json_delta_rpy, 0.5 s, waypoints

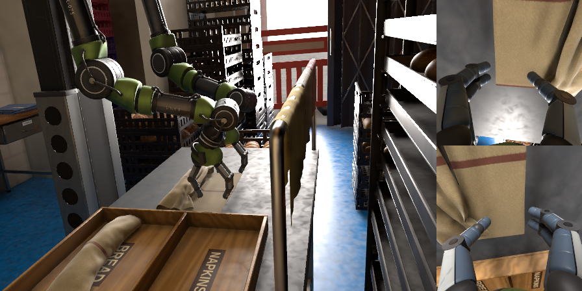R 396 -142 38, 7 0 -100, 100 0 7, 63, tips 0 -41 146, 12 40 147, -12 40 146. L 397 54 39, 7 -1 -100, -100 0 -7, 62, tips 0 40 145, 12 -39 146, -12 -39 147. Base. Camera 716 -1063 470, -29 91 -29, 96 28 -8

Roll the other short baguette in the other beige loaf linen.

{"right": {"position": {"x": 1.0, "y": 0.3, "z": -21.8}, "rotation": {"roll": -0.1, "pitch": 3.5, "yaw": 0.0}, "grip": 0.48, "thumb": {"thumb_x": 0.0, "thumb_y": 0.3, "thumb_z": -0.3}, "index": {"index_x": 0.0, "index_y": -2.1, "index_z": 0.0}, "middle": {"middle_x": 0.0, "middle_y": -2.1, "middle_z": 0.0}}, "left": {"position": {"x": -3.1, "y": 0.2, "z": -21.9}, "rotation": {"roll": 0.4, "pitch": 3.5, "yaw": 0.0}, "grip": 0.48, "thumb": {"thumb_x": 0.0, "thumb_y": -0.7, "thumb_z": 0.0}, "index": {"index_x": 0.0, "index_y": 0.8, "index_z": 0.0}, "middle": {"middle_x": 0.0, "middle_y": 0.9, "middle_z": -1.0}}, "base": {"forward": -0.1, "left": 0.0, "turn_left": 0.0}}
